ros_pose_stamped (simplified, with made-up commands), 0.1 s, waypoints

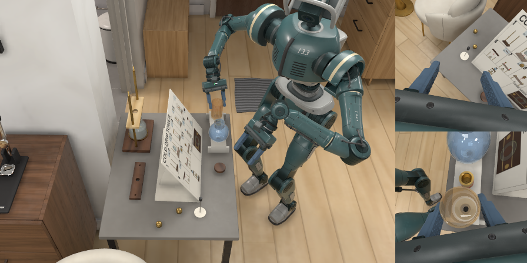R 303 -213 124, 21 55 -81, 94 -35 0, 58. L 529 200 327, 64 -5 -77, -9 -100 0, 74. Base. Camera 1233 812 1450, -42 -53 -74, -80 61 2
right_pose: {position: {x: 0.3031, y: -0.2133, z: 0.1235}, orientation: {x: -0.783, y: -0.541, z: -0.254, w: 0.175}}
right_gripper: {position: 0.0579}
left_pose: {position: {x: 0.5288, y: 0.2004, z: 0.3274}, orientation: {x: 0.939, y: -0.042, z: 0.340, w: 0.013}}
left_gripper: {position: 0.0735}
base: {forward: 0.0000, left: 0.0000, turn_left: 0.000}

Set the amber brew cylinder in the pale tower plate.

right_pose: {position: {x: 0.3029, y: -0.2139, z: 0.1246}, orientation: {x: -0.783, y: -0.541, z: -0.253, w: 0.176}}
right_gripper: {position: 0.0474}
left_pose: {position: {x: 0.5294, y: 0.2006, z: 0.3280}, orientation: {x: 0.939, y: -0.040, z: 0.341, w: 0.013}}
